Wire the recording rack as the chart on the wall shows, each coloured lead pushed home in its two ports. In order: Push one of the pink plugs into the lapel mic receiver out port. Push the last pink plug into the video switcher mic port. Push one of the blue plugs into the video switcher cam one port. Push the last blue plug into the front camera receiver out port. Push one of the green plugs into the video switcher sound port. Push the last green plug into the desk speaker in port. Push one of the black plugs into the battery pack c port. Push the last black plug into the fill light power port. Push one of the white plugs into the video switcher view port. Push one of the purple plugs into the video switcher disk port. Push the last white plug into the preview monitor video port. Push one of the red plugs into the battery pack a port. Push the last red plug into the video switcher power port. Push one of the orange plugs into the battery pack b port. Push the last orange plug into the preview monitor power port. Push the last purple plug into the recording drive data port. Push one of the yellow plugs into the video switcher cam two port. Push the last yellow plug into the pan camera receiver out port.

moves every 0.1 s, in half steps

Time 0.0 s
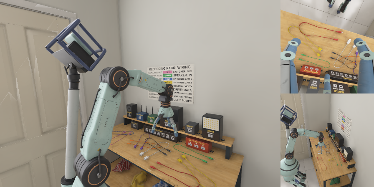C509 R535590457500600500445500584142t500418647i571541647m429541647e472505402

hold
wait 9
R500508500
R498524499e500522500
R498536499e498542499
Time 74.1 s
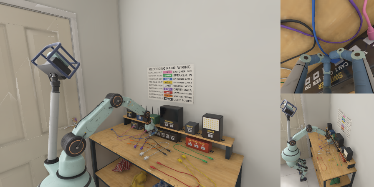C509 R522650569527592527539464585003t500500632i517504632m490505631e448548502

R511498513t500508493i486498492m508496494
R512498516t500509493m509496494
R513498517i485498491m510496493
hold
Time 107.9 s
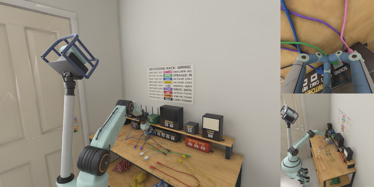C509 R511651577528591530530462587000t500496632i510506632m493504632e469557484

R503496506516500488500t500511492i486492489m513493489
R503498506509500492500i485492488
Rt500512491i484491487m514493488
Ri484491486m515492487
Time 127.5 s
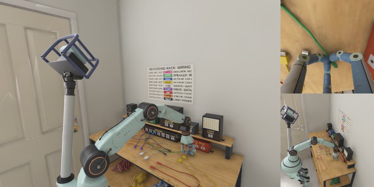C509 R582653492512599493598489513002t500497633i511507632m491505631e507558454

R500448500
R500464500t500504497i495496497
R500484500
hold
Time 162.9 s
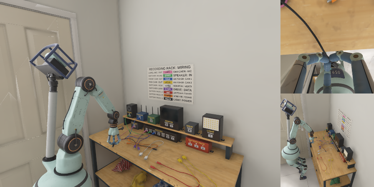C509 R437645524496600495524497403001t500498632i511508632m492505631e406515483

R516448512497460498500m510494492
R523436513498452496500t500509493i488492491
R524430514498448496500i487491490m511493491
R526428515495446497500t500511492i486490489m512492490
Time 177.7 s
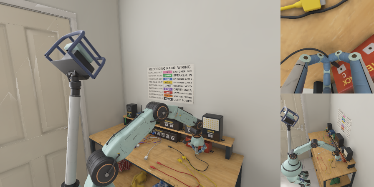C509 R598650489516597518549477584000t500500632i510504632m491504632e519554438

R509500500499492497500
R517502503499484495500
R520506502499482493500
R520504502501484494500
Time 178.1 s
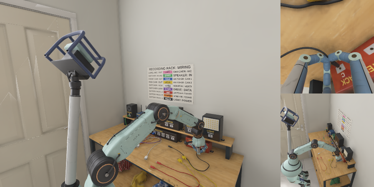C509 R601651489517597519540476588000t500500633i510504632m491504632e521556438

R511502501500490496500
hold
R500500500500500500500
hold
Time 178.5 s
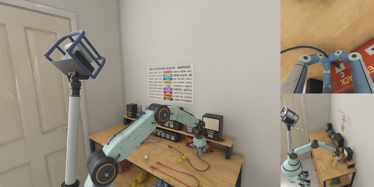C509 R603651490518596520536475590000t500500633i510504632m491504632e521557438

hold
R503500502500502500500
R507500504502504501500
R507502504
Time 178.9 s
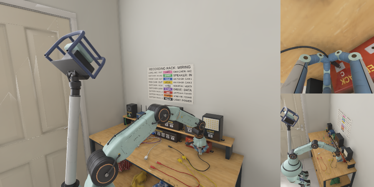C509 R603651490518596520537475589000t500500633i510504632m491504632e522558438

R508504502
hold
R502500501
Rt500506495
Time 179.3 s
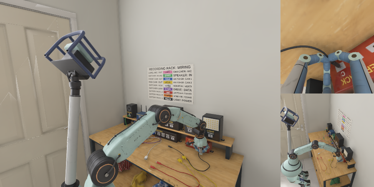C509 R604652490518596520537475589000t500499633i510504632m491504632e522559439

hold
Rt500508494i489496493m511495492
R503502502t500509492i487495491m513494490
R505504503t500511491i486494489m515493488
Rt500512490i484493488m516492487
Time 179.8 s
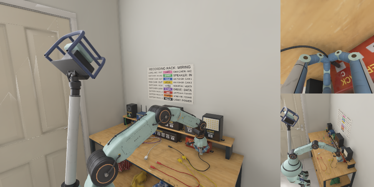C509 R605652490518596520537475589000t500500632i510504631m491504632e523560439

Rt500513489i483492487m517491486
hold
hold
R505500503
R507498504501500498500
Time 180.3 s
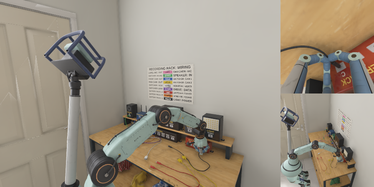C509 R605652490518596520537475589000t500500632i510504631m491504632e523560439

R506498506508500493500
R504498505514500487500
R504500505516500484500
R505500507518502485500
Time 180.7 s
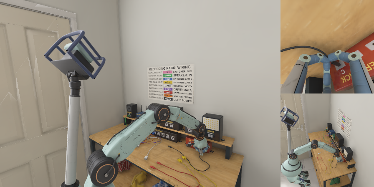C509 R606652491525593528535464587000t500499632i510503631m491504632e521555437

R507498508517502487500
R508498509514500487500
hold
R507498508502500497500
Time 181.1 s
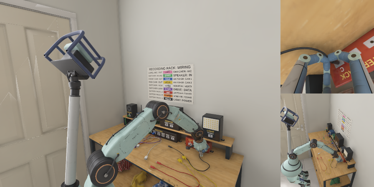C509 R606652491533587537532453583000t500499632i510503631m491503632e520552435

R505498507501500498500
hold
R507500508
hold
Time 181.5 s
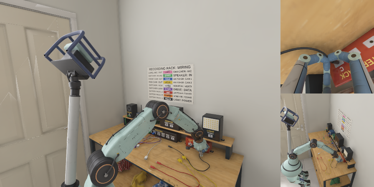C509 R606652491533587537531453582000t500499632i510503631m491503632e520552435

R507500511
R511500513
R512500516
R513500517
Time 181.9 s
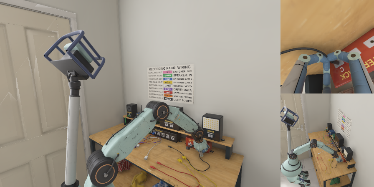C509 R606652492533587537531453582000t500498632i510501631m491503632e520552435

R513500517
hold
hold
hold
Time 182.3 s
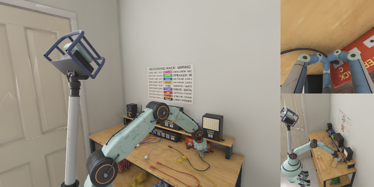C509 R607652493533587537531453582000t500498632i510501631m491503632e520553436

hold
R511500513
hold
hold
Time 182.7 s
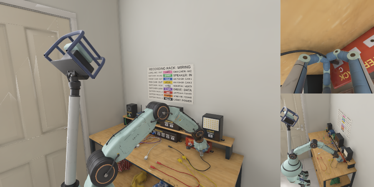C509 R607652493533587537531453582000t500499632i511499630m491503632e520553436

hold
R510498510
R512498511
hold
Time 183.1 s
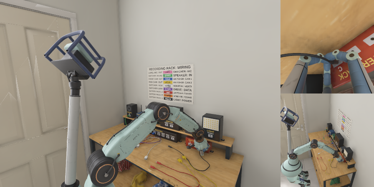C509 R609652494533587537531453582000t500501631i509498631m491505631e521554436

R503500506m517491486
R500498504
R500498504
Ri483498487
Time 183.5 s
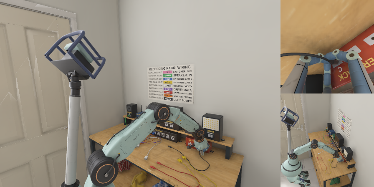C509 R609652494533587537532453582000t500501631i510498631m491505631e521555436

hold
hold
R501502503
R501506505
R503504506
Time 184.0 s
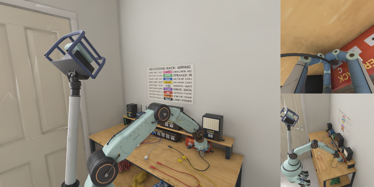C509 R609653495533587537532453582000t500501631i510498631m491505631e521555437

R505500507t500508494i487500492m513492491
R507500508t500509493i486499491m514492490
R508500509t500511491i484498489m516492488
R508500509t500512490i482497487m518491486
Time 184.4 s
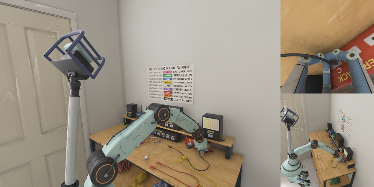C509 R609653495534586537532452582000t500501632i510498631m491503632e521556437

hold
hold
R503502502i483496487m518492486
R499502497t500503494i489500492m511496491
R498500496t500487499i502507498m498503497
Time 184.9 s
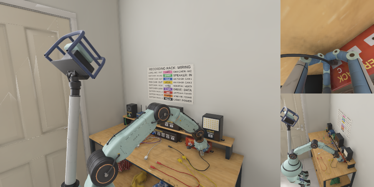C509 R609653495534586537532452582000t500501632i510498631m491503632e521555437

R498500496t500478501i511512501m489509501
R496498495t500479503i511513503m487510503
R496496495t500484503i509511503m487510503
R498492496m489509502
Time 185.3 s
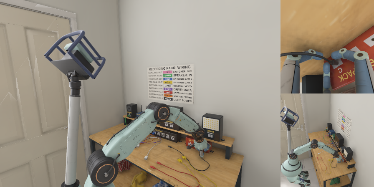C509 R608652494534587537532452582027t500479633i520510632m482509631e521554436

R496486495t500494501m491508502
R489470491t500498499i500501500m493508502
R480452486t500500499
R467436481m500501501
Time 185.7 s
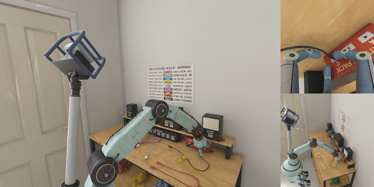C509 R606646492534587537531452582039t500474633i522513633m474517633e518549434

R459422479m504497500
R460424482m505496500
R467440486m504496499
R482468492
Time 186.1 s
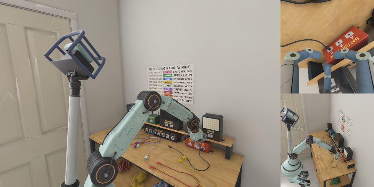C509 R597630488534586537531452582035t500475633i522513633m477514633e508536430

R494490499
hold
R500500500
R495498497
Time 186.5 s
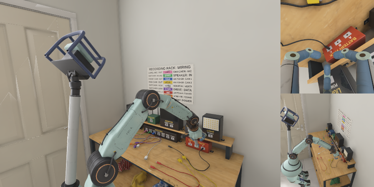C509 R597629488533587537532453582034t500475633i522513633m478513633e507535429

R467494486499494502500
R434490474496482502500
R409486469491462504500
R395486475485444505500
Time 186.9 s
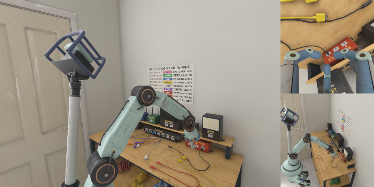C509 R584627484527588539519456588034t500475633i522513633m478512633e500528425

R394488493483430506500
R398490513481424505500
R410496541480422503500
R425504563479422500500
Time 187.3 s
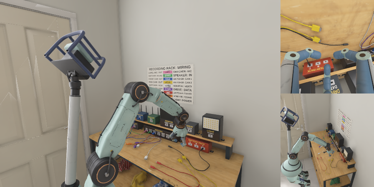C509 R561625486504594534470468590034t500475633i522513633m478512633e493524425

R444514583480422495500
R462524596483424493500
R484536601484428491500
R500548601487432490500
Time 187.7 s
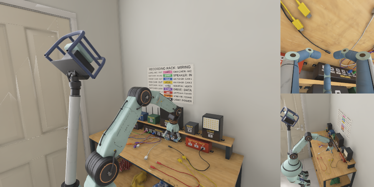C509 R552630506494598519424483562034t500475633i522513633m478512633e498534439

R505554588491448492500
R506556566497468494500
R506550538500486496500
R504540518501496498500
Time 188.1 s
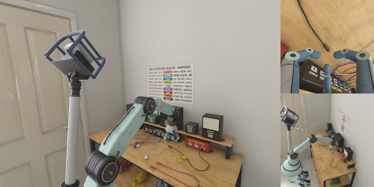C509 R553642520494599512409489539034t500475633i522513633m478512633e503549452

R501524507
hold
hold
hold
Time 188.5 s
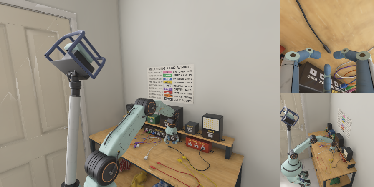C509 R554645521494599513409489539034t500475633i522513633m478512633e504551453

R511512493500498500500t500499500
R520524486500496500500t500503498i495497497m505497497
R519530488t500502500i499499500m501499500
R512532491500498500500t500504498i494496497m506497497
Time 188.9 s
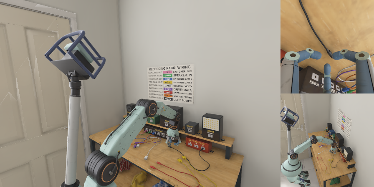C509 R557649519493599513408489537029t500476632i519511631m481511631e506553453

R507530495t500499501i501500501m499501501
R503526499t500500501i501501501
R500522500t500499501i503502502
R500516500
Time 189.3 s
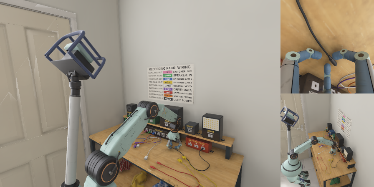C509 R557655518493599512408489537030t500476633i520511632m480511632e508556454

R500508500m499500501
hold
Rt500499501
hold
Rt500504502i496498500m505498500
Rt500504501
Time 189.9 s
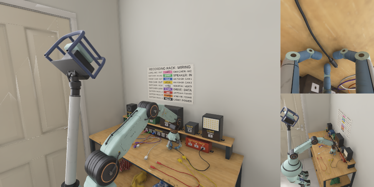C509 R558656518494599512408490537029t500478632i520511633m480511633e508556454

Rt500504501i495497500m505498500
Rt500503501i495497500m504497500
Ri495497500m504497500
Rt500503501i495497500m504497500
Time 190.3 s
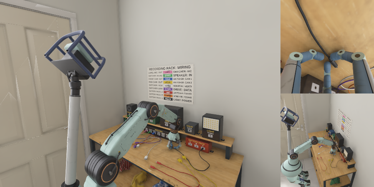C509 R558656518494599512408490537017t500483632i514508633m486508633e508556454

Rt500503501i495497500m505497500
Rt500504501i495497500m505497500
Rt500504500i500500499m500500499
Rt500504500
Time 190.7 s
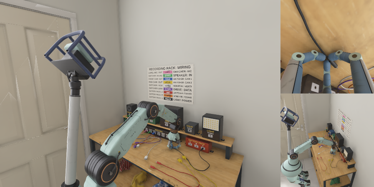C509 R558656518494599512408489537009t500487633i511506634m488505634e508556454

Rt500505500
Rt500504500m500501500
Rt500504500
Rt500505500
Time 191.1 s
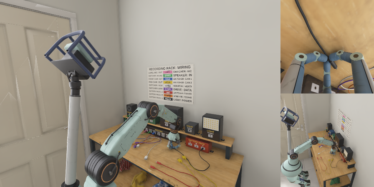C509 R558656518494599512408489537008t500492632i512507633m487507633e508556454

hold
Rt500505500
Rt500505500
Rt500502499i497498499m503499499
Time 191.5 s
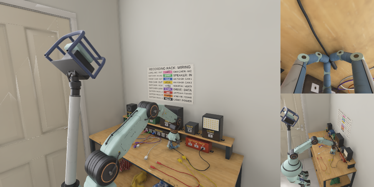C509 R558656518493599512408489537006t500496633i512508633m487507633e508556454

Rt500503497i494496497m506497497
Rt500503497m506497497
R500500500
R500488500i495496497
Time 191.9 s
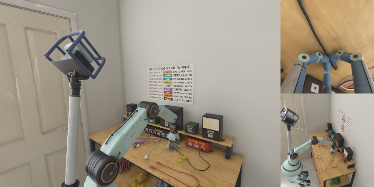C509 R557656518493599512408489537002t500497632i511507632m490505632e508556454

R500472500
R500456500
R500450500
R500466500
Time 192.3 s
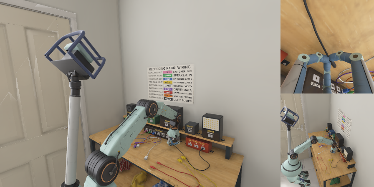C509 R557648518494599513408489537002t500497633i511507633m491505632e506552452

hold
hold
hold
R502472469500504500500
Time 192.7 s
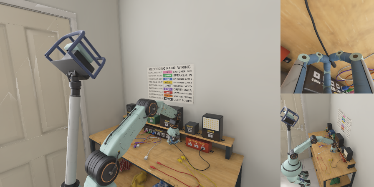C509 R557647518493599512408489537002t500497633i511507633m491505632e506552452

R504444436502508501500
R507426414502516501500
R512420406499524502500
R523422403499530502500
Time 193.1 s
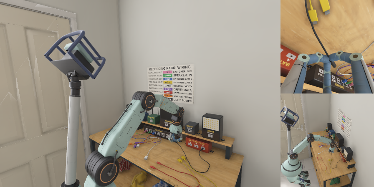C509 R559632501495599514413489547002t500497632i511507633m491505632e501537440

R536428401501534503500
R549436401501536503500
R562446404502536501500
R573456408502538501500
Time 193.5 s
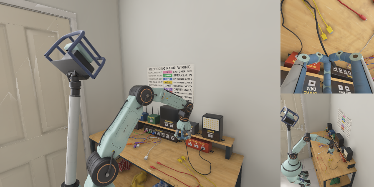C509 R569618480498598517429486569002t500497632i511507633m491505632e499528427

R584464412499540502500
R590470418499540502500
R594470420502540501500
R592466423503540499500
